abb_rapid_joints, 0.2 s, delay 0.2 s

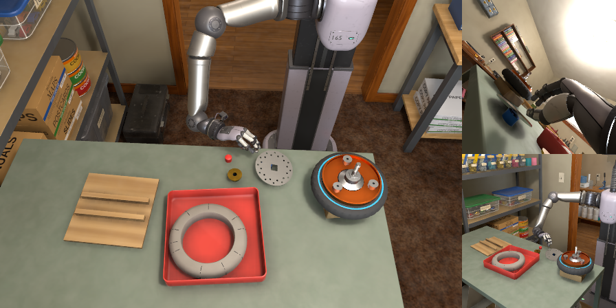R joints 103 65 16 79 50 -80 -150, 448 -270 62, 39 72 -57, 28 50 82, 14, tips 12 26 105, 20 53 105, 5 52 105, -8 34 56. Torso joints 831. Base. Camera 1128 -301 984, -58 -3 -81, -5 100 0
MoveAbsJ [103.1,65.0,16.1,79.5,49.6,-79.6,-150.1], vmax, fine, tool0;
g_MoveTo 14.1;
Set_thumb [12.2,25.8,104.6];
Set_index [20.0,52.8,105.4];
Set_middle [5.1,52.3,105.2];
Set_ring [-8.5,34.1,55.6];
Set_torso [830.7];
Set_base [0.0,0.0,0.0];

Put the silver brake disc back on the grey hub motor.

MoveAbsJ [92.9,59.3,21.3,75.0,54.4,-80.8,-153.3], vmax, fine, tool0;
Set_thumb [12.2,25.6,104.7];
Set_index [20.1,52.5,105.7];
Set_middle [4.8,53.1,105.5];
Set_ring [-8.5,34.1,55.7];
Set_base [0.0,-0.1,0.0];
